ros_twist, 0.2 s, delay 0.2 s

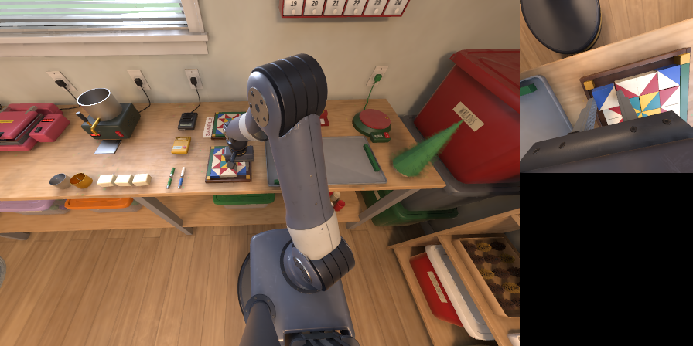R 446 212 56, 1 0 -100, 0 100 0, 39. Base. Camera 11 151 687, 54 -3 -84, -5 -100 0

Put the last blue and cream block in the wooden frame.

twist: {linear: {x: -0.002, y: 0.009, z: -0.015}, angular: {x: -0.21, y: 0.01, z: -0.01}}
gripper: {position: 0.036}
cmd_vel: {linear: {x: 0.000, y: 0.000}, angular: {z: 0.00}}
